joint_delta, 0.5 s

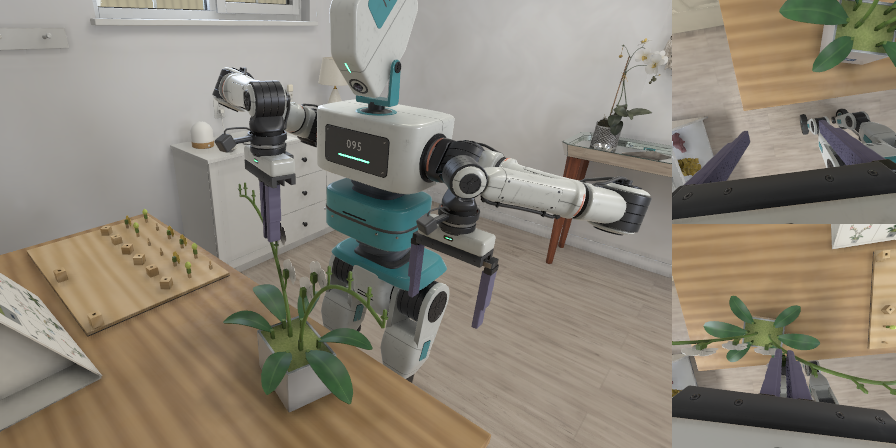R joints 116 0 -96 70 -63 92 84, 454 57 322, 1 1 -100, -25 -97 -2, 9. L joints 127 93 -112 136 -80 101 -135, 280 359 217, 0 0 -100, 0 -100 0, 128. Torso joints 393. Base. Camera 929 673 713, -66 -61 -43, -69 72 2

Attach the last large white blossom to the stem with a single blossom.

R492503494510493488504491
